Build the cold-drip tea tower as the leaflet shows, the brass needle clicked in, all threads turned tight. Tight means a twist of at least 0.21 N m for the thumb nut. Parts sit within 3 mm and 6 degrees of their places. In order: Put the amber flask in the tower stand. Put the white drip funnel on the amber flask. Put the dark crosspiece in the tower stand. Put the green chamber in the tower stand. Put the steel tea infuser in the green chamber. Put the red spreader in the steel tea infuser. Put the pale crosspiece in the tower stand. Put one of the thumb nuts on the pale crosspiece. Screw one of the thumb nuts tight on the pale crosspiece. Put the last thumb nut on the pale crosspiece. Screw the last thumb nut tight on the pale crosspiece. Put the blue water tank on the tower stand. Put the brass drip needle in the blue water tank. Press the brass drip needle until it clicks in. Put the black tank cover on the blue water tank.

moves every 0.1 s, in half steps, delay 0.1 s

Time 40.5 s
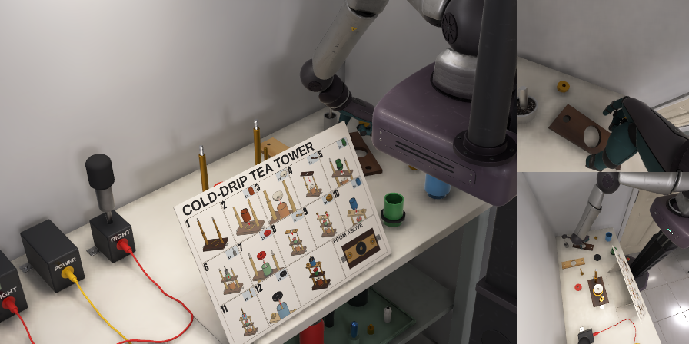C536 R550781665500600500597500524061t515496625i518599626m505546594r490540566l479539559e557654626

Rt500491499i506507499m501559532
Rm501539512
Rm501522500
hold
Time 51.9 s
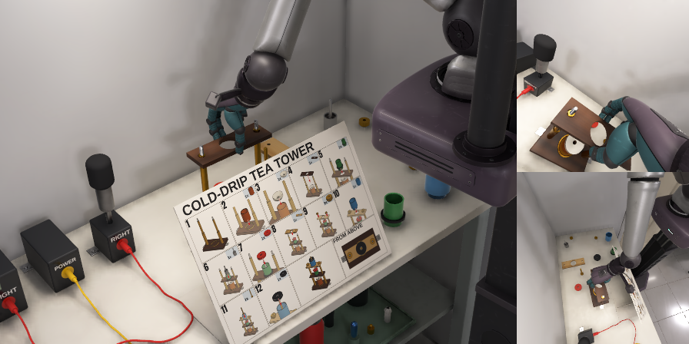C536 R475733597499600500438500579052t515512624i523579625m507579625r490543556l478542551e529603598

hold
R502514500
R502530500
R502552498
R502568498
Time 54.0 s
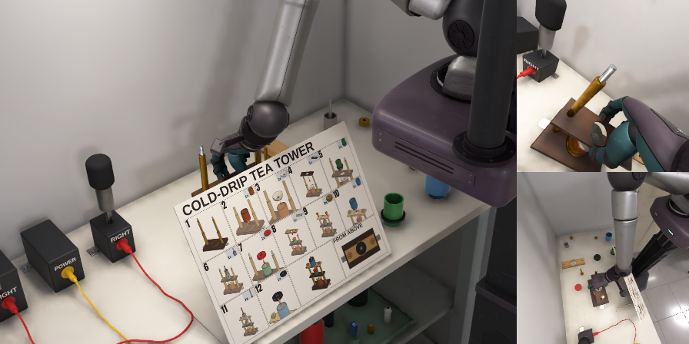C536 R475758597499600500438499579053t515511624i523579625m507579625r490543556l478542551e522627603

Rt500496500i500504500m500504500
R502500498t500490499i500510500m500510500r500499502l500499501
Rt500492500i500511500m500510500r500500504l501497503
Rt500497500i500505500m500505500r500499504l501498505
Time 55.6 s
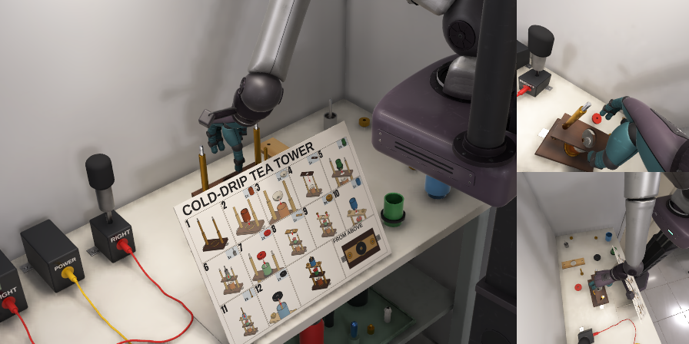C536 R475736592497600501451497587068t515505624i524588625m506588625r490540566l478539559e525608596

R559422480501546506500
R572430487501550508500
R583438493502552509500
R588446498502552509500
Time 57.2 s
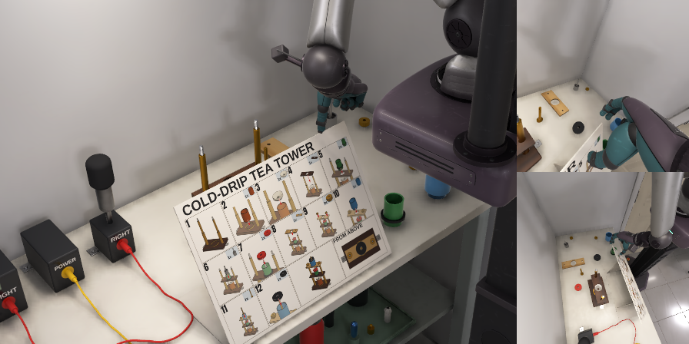C536 R531719594489597520558490581068t515505624i524588625m506588625r490540566l478539559e537594597

R602558507509550508500
R604568507510550510500
R607578505510550512500
R603590505514548515500
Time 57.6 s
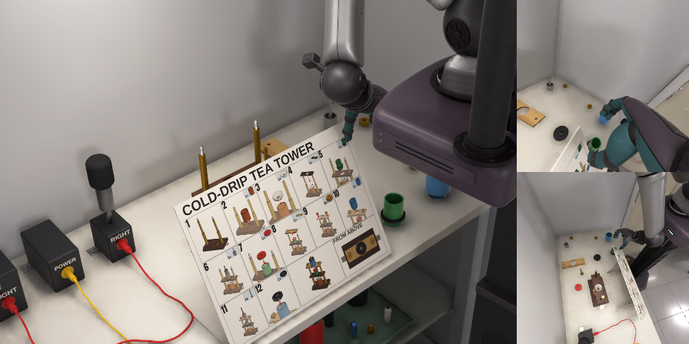C536 R547729596491596528578489562068t515505624i524588625m506588625r490540566l478539559e534608605

R591602504515546517500
R577614500517540519500e491658547
R563626491518534522500
R550630483520526522500
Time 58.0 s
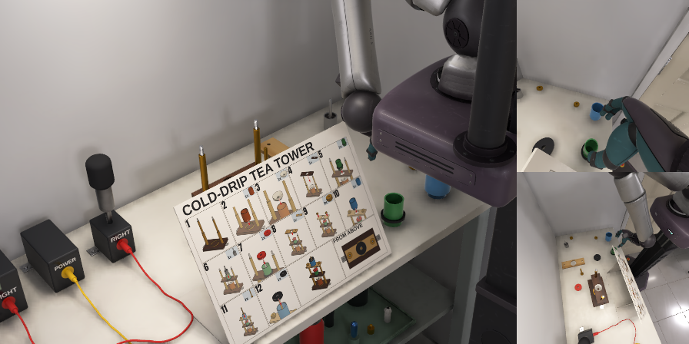C536 R560746597489592538591494542068t515505624i524588625m506588625r490540566l478539559e532631613

R539624477521518520500
R526608478517512517500
R515588486512506512500
R507564495509504508500
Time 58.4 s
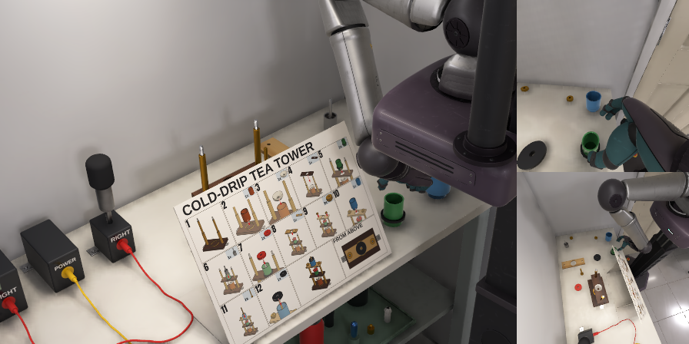C536 R564764594484586548594499533068t515505624i524588625m506588625r490540566l478539559e530656612

hold
R502516500
hold
hold
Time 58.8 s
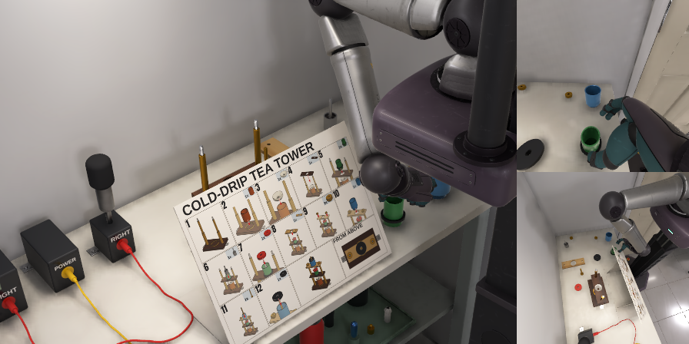C536 R564769594483585550595500533068t515505624i524588625m506588625r490540566l478539559e530661611

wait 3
R502500498
hold
Rt500498501i499503501m500494499
Rt500493501i496509501m499478490
Rt501487500i494514499m499460469
Rt500486498i493513497m500464460
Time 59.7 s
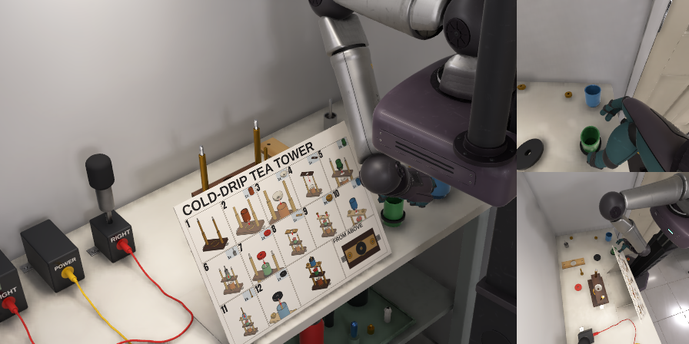C536 R565769594483585550595500533068t515501625i521595626m505573620r490540566l478539559e530661611

Rt500490498i495509498m501480461
Rm501494478
hold
Rm500499497
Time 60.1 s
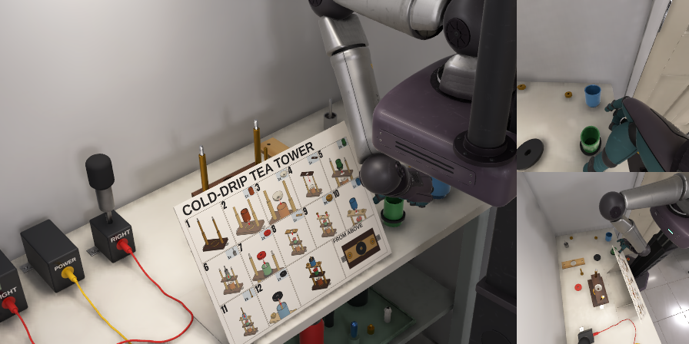C536 R565769594483585550595500533072t515488623i515606623m506544576r490540566l478539559e530661611

Rm500500499
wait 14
R499510506t500504501i500496501
R496522511t500516501i500481502
R492534519t500516501
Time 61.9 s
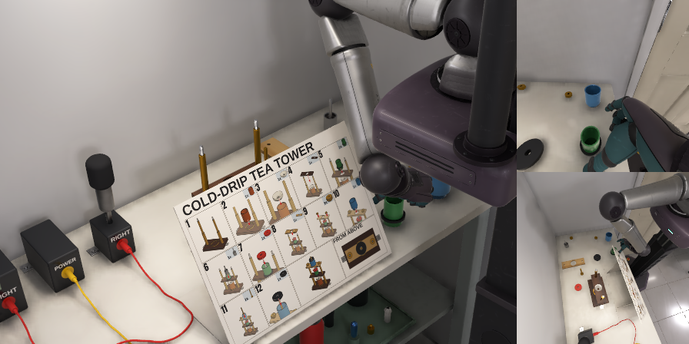C536 R564770594483585550594500533068t515490624i515603624m506544575r490540566l478539559e530662610

R492540523t500513500i500486500
R492538521t500510500i500495500
R495530517i500495500
R498520512t500506500i500495500m500500499l501500500
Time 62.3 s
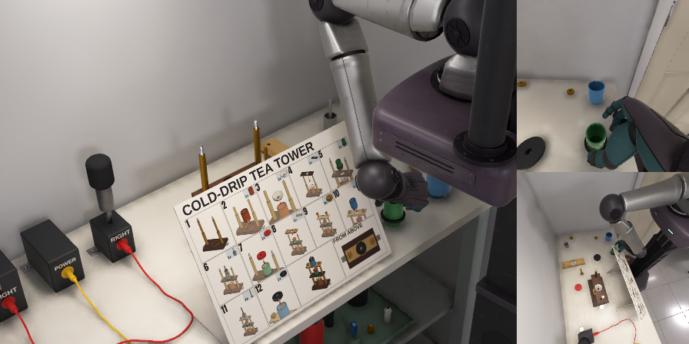C536 R563776598483585550595500533042t515508624i515586625m506544575r490540566l478539559e530665610

Rt500502500i500497500m500500499
Rt500504500i500496500r500500499
Rt500499500i500501500m500500501r500500501
Rt500499500i500501500m500500501
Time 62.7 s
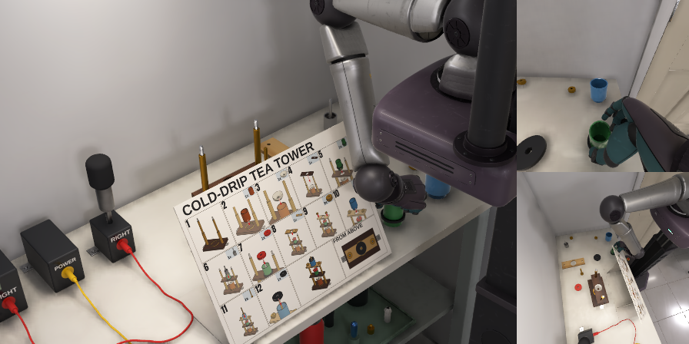C536 R563778599483585550595500533035t515512624i515581625m506544574r490540566l479540559e531665610

Rr500500501
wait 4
R500500498
hold
hold
Rt500512500i500488500
Rt500505500i500496500m500500499r500500499
Ri500497500m500500499
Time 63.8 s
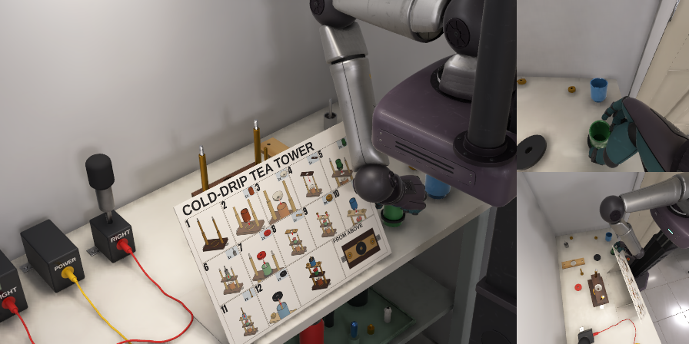C536 R562778599483585550595500533029t515516625i515577625m506544575r490540566l479539559e531665610

Rt500503500i500495500m501500500
Ri500495500m500500501
Ri500495500
Rt500504499
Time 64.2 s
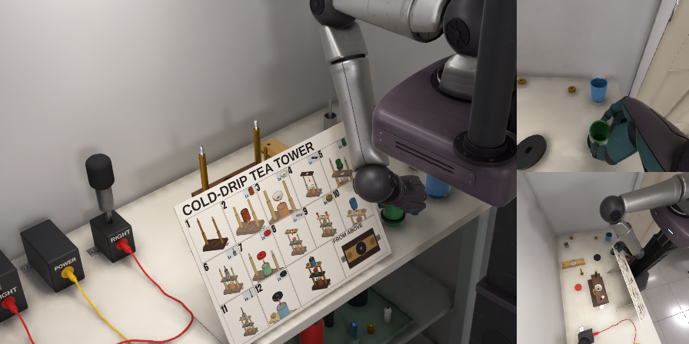C536 R562778599483585550595500533025t515519625i515574626m506544574r490540566l479539559e531665610

Rt501510498i501490498m500500497r500500498l500500499
R500500500t502516496i502484496r500500497l500500497
Rt501516497i502482496m500500497
Rt501517497i502482496m500500497r500500497l501500498
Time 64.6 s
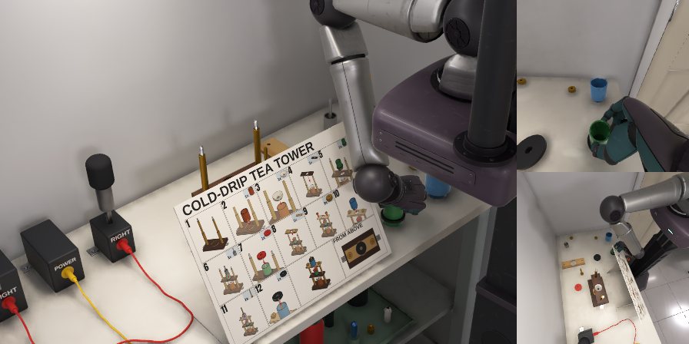C536 R562778599483585550595500533023t515520624i515572625m506544572r490540564l479540557e531665610

Rm500500497r500500497l501501498
Rm500500497l501501498
Rt502518496m500500497r500500497l500500498
Rm500500497l500500498
Rm500500497r500501497l500500498
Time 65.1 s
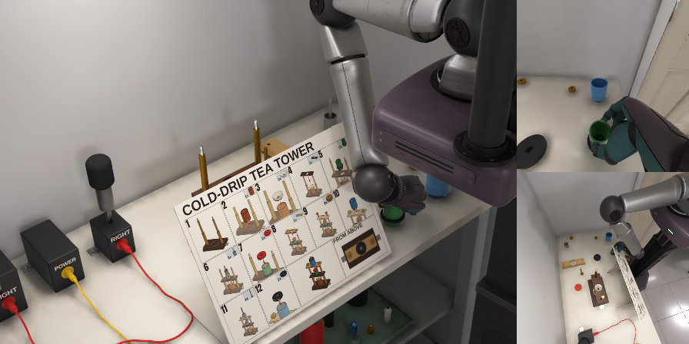C536 R562778599483585550595500533023t515520624i515572625m506544566r490540559l479540553e531665610

hold
R502490498m500500497l500501498
R502472498m500501498r499501499
R500446498
R498422498
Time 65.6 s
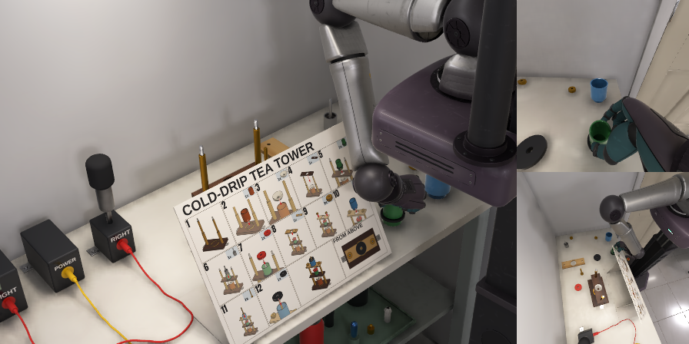C536 R562776599483585550595500533023t515520624i515572625m506544563r490541557l478541551e530663611

R493398495498502498500m500501499r500501499
R486378489498504498500
R478362486497506495500e507368507
R471356479499508496500e511360504
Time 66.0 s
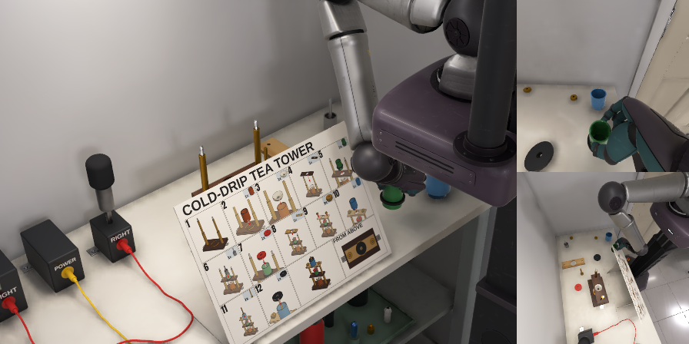C536 R560760598484585550595499532024t515520624i515572625m506545563r490542556l478541551e530646613

R466352475499506494500e515356495
R461354470499506494500
R453356467
R443362465
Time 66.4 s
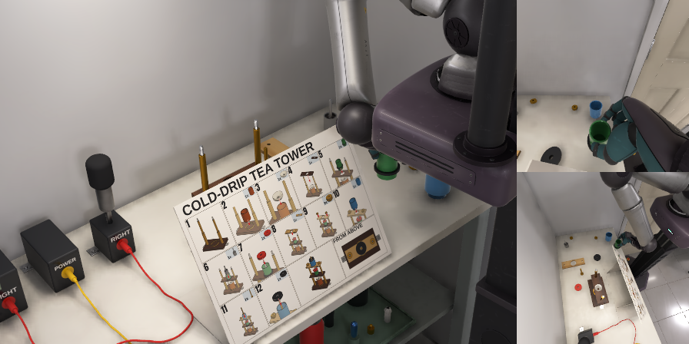C536 R555737594489586549596496528024t515520624i515572625m506545562r490542556l478541551e533623611

R431368467500498498500
R416378470500496500500e526382456
R402390478500494500500e526400458
R393404484500494502500e521422461
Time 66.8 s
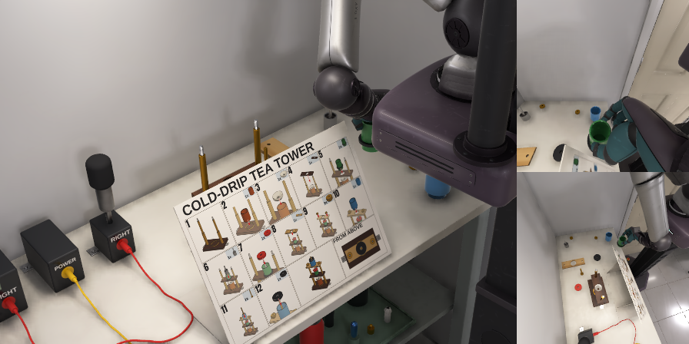C536 R544716589489587549596496529024t515520624i515572625m506545562r490542556l478541551e537604604

R383424493500494502500e508446465
R374448499500494502500e493472472
R366474508501494504500e473500479
R361496513501492504500e457524482
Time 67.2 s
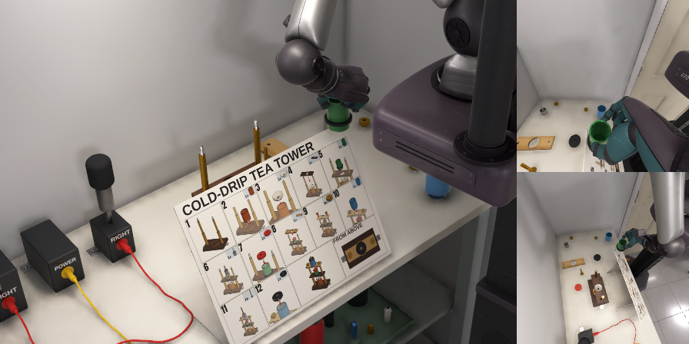C536 R525705588487587548595496532024t515520624i515572625m506545562r490542556l478541551e537597599

R361520513501492504500e442546485
R366544512501492504500e432564485
R372566511501492504500e424580484
R378582510501492504500e422588480
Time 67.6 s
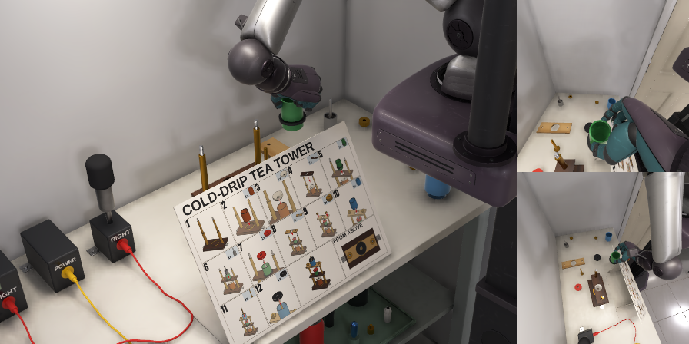C536 R503708590484586548594498535024t515520624i515572625m506545562r490542556l478541551e527606597

R386594514501492504500e425600478
R395604517501492504500
R411608520501494504500
R431606522501494504500
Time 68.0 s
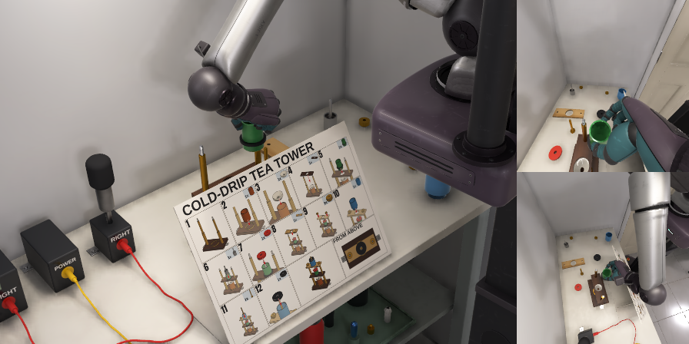C536 R484723592481586548592499539024t515520624i515572625m506545562r490542556l478541551e516621594

R454594518
R475576514502496502500
R491556506
R497536504
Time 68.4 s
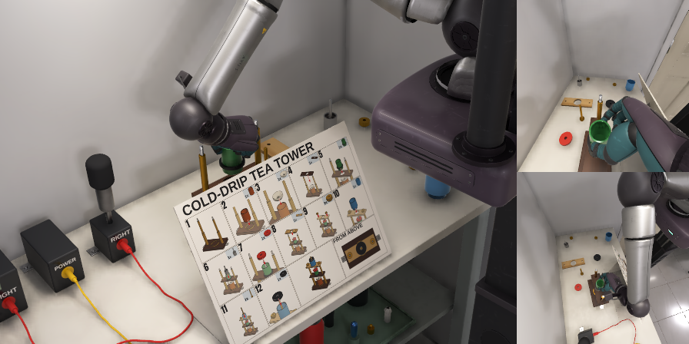C536 R476738595479585548591499540024t515520624i515572625m506545562r490542556l478541551e511633591

R500522500
hold
hold
R504500501
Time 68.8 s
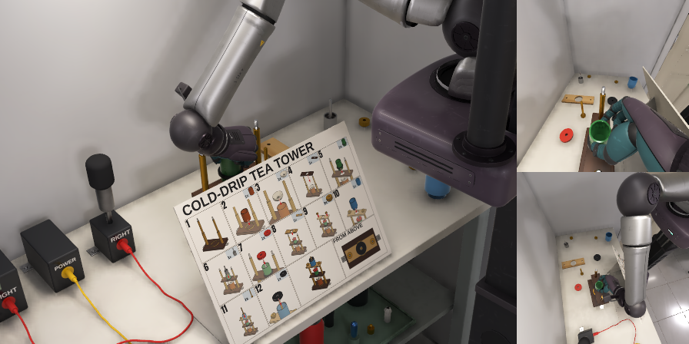C536 R475742595479585548591500541024t515520624i515572625m506545562r490542556l478541551e510635591

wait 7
R504498501
hold
hold
R504500501
R504504501
R504510501500500502500
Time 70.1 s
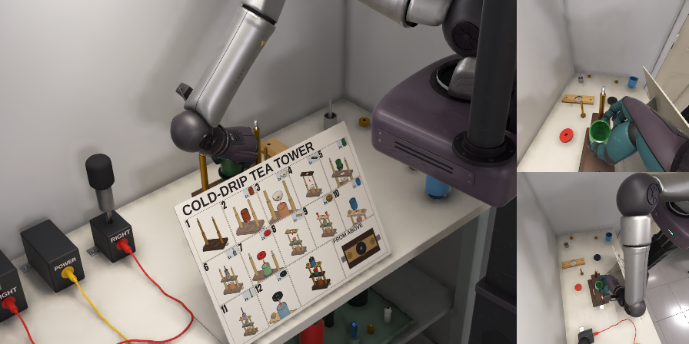C536 R476742596479585548591500541024t515520624i515572625m506545562r490542556l478541551e510635591

R504512501
R504514499
R504514499
R504514499
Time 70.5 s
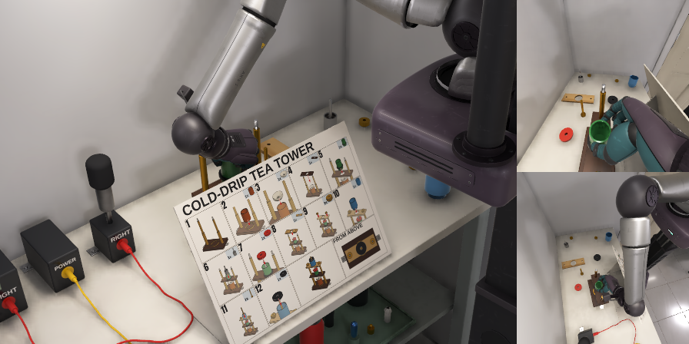C536 R476744596478585548591500541024t515520624i515572625m506545562r490542556l478541551e510637591

R502514500
R502514500
R502512500
R504512501
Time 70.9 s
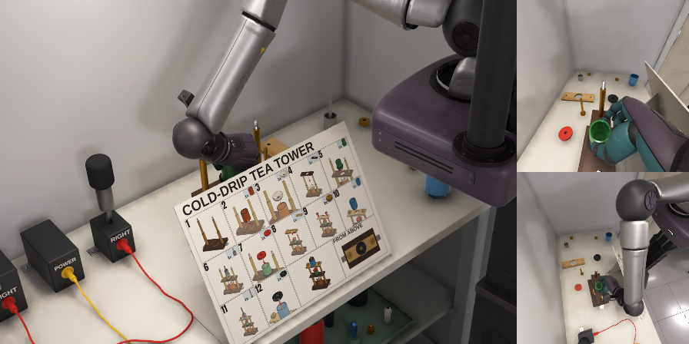C536 R476746596478585548591500541023t515520624i515572625m506545562r490542556l478541551e509638590

R504512499
R504512499
hold
hold
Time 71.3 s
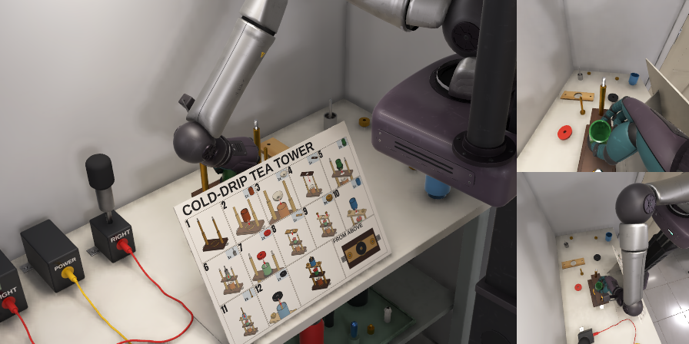C536 R476749596478585548591500541024t515520624i515572625m506545562r490542556l478541551e509640590

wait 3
Rt501509499i501491499
Rt499500500i500499500
Rt500498500i500502500
Rt500496500i500504500
Rt500494500i500507500m500499503r500499502l500499501
Rt500494500i500507500m500498507r500497503l501497503
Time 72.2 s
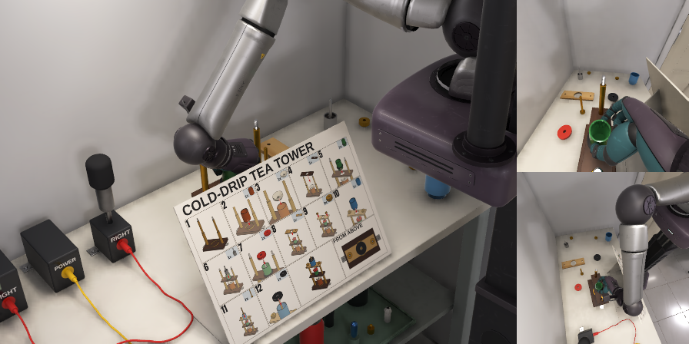C536 R476749596478585548591500541030t515516624i515577626m506545563r490542557l478541551e509640590

Rt500497500i500504500m500498507r500499506l500498505
Rm500499507r500499504
Rm500500505r500500503l500500502
Rr500500502l501500502
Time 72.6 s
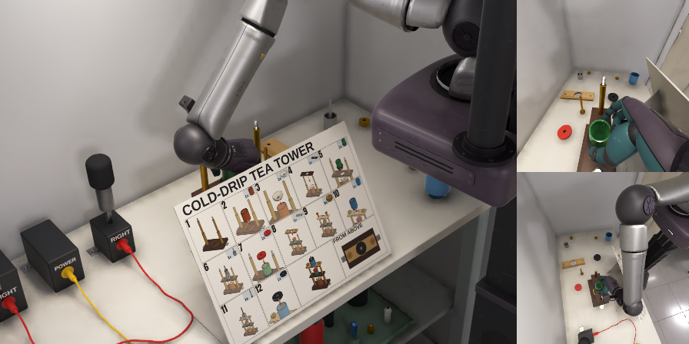C536 R476749596478585548591500541034t515513624i515581626m506543572r490540562l478539556e509640590

R502488500m500500502r500500502
R504470501m500500501r500500502
R504446501r500500502l500500502
R504422499500498500500r500500502
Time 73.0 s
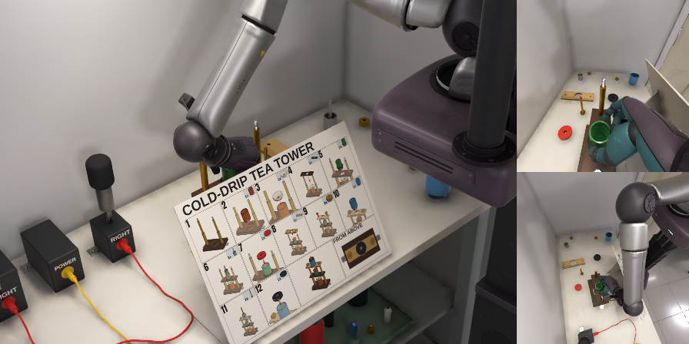C536 R476745596478585548591500541034t515513624i515581626m506543574r490540564l479539558e510637591

R504404499498496498500
R504392499496490497500l500500501
R505396505495484495500
R507410518493478495500
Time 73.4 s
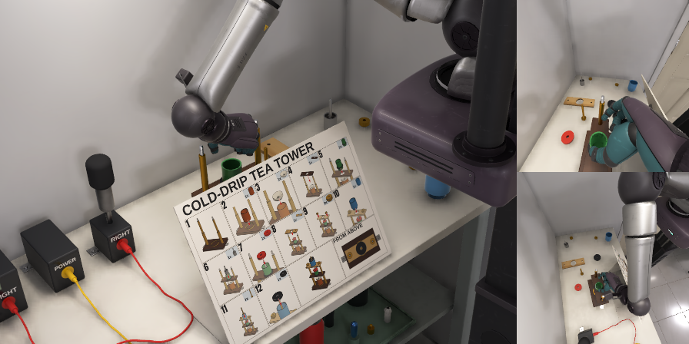C536 R476730595477586546589500545034t515513624i515581626m506543574r490540566l478539559e514624593

R514430535493474493500e550434529
R522450555491468492500
R535470576489464492500
R546488594490458490500
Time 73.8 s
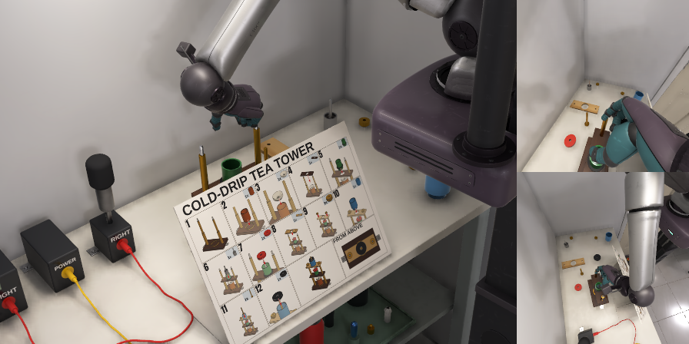C536 R478721602474589538581499559034t515513624i515581626m506543574r490540566l478539559e522614598

R558504606488454490500
R566520616488452488500
R572530619488450488500
R575538622490450486500
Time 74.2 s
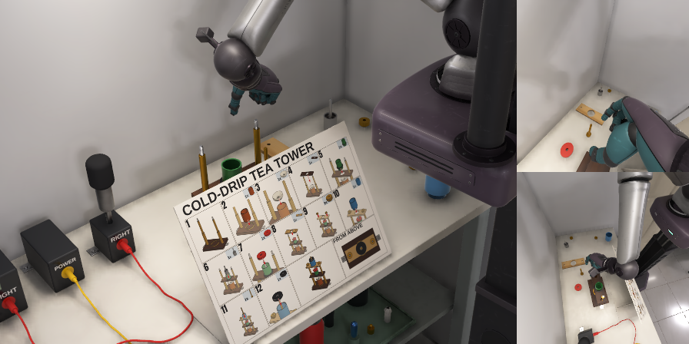C536 R487723619472593524563499577034t515513624i515581626m506543574r490540566l478539559e536608607

R575540622490450486500e590494551
R575544622492450486500
R577546624493450484500
R577548624495450485500
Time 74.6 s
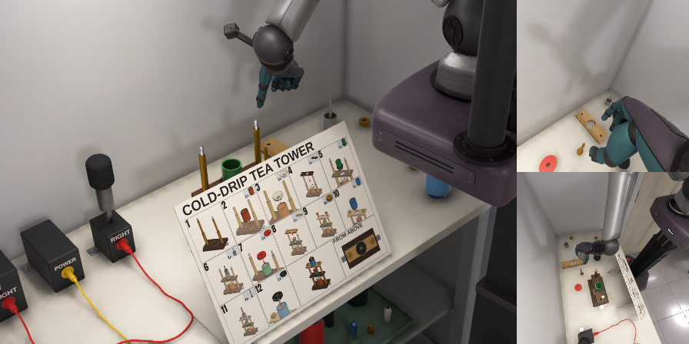C536 R499730638474596512540499592034t515513624i515581626m506543574r490540566l478539559e550608614

R577548624495450485500
R575548622495450485500e567524533
R575548622497450483500e561532532
R575550622499450484500e555538530
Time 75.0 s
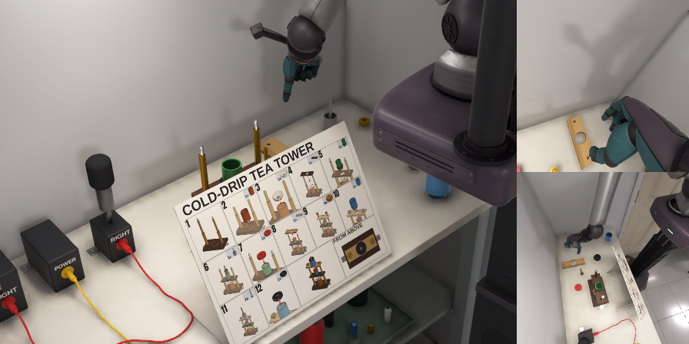C536 R510738658480598503513500599034t515513624i515581626m506543574r490540566l478539559e560611619

R575550622501450484500e548544529
R576552620501450482500e543554530
R574554619503452482500e542560528
R573556615503452482500
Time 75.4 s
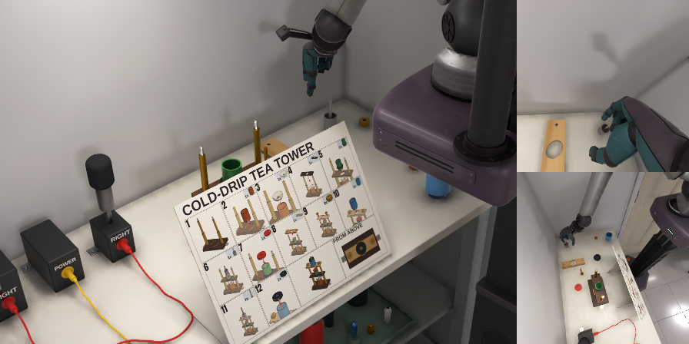C536 R522747677490599499486500599034t515513624i515581626m506543574r490540566l478539559e567618624

R566556606505456485500
R558554592504462487500
R546552569504470491500
R532550547503480492500
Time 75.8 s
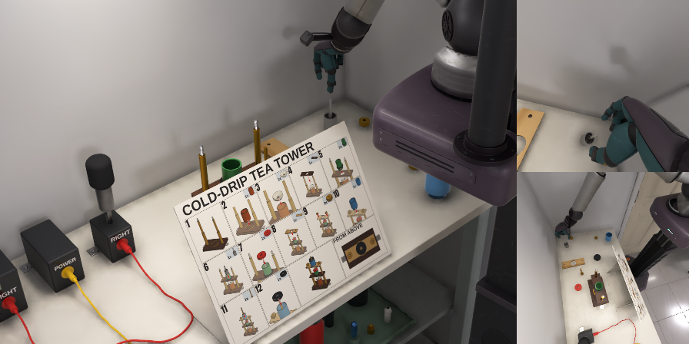C536 R532756693498600499464500593034t515513624i515581626m506543574r490540566l478539559e572630628

R520540526503488496500
R508526512502494498500
hold
R500504500
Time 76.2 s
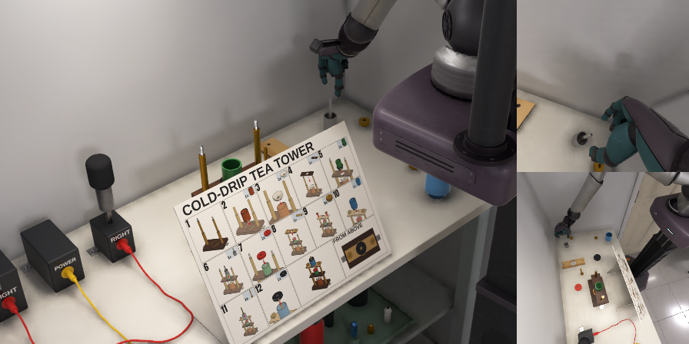C536 R534761696500600500459500591034t515513624i515581626m506543574r490540566l478539559e574637629

hold
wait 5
R499498496
hold
hold
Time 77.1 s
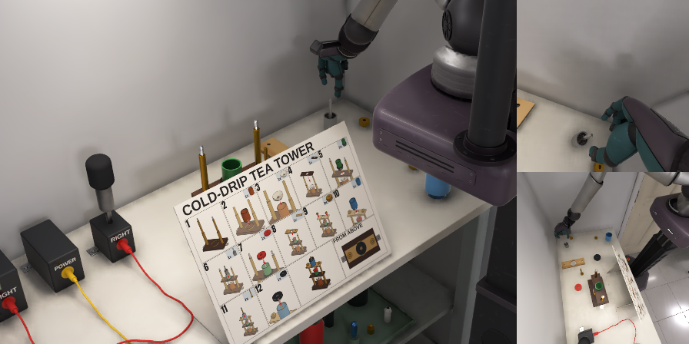C536 R534762697500600500459500591034t515513624i515581626m506543574r490540566l478539559e574638629

hold
hold
R499510496t500512500i499488500
R499524494
R499538494t500511500i500487500
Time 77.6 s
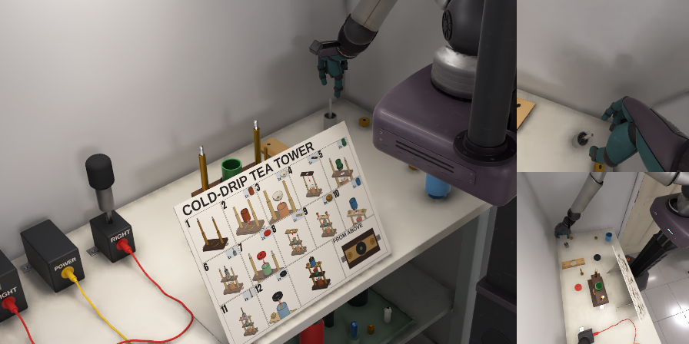C536 R534762696500600500459500591026t515518625i515575626m506543574r490540566l478539559e574639629

R499546494t500504500
R501542496t500503500
R501536496t500504500
R500522498t500503499i500495499
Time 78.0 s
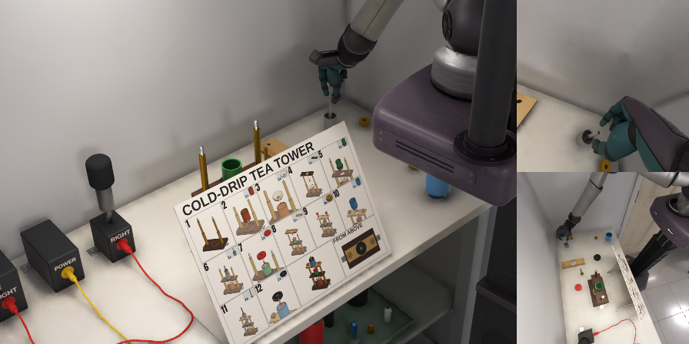C536 R534769696500600500459500591014t515526625i515566626m506543574r490540566l478539559e575645629

R500512498t500502500i500499500
Rt500501500
hold
hold
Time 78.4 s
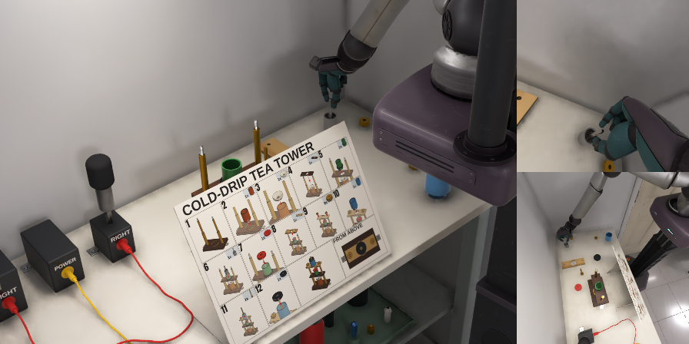C536 R534772696500600500459500591010t515528624i515564626m506543574r490540566l478539559e575647629

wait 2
Rt500505500i501494500
hold
R502498498t500505500i500493500
Rt500505500i500494500
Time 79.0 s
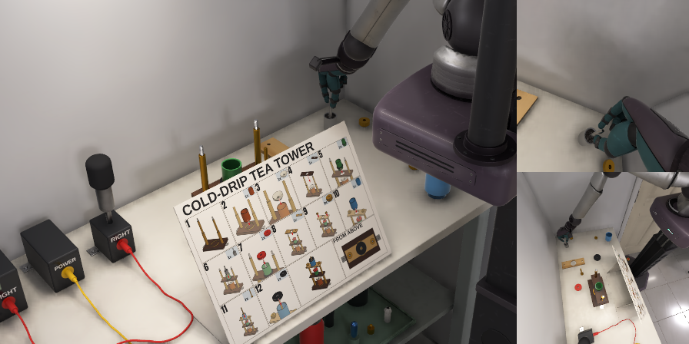C536 R534772696500600500459500591003t515533624i516559626m506543574r490540566l478539559e575647629

Rt500504500i501494500
Rt500505500i501493499
Rt500502499i501496499
Rt500506498i501493497m500500499r500500499l501501499
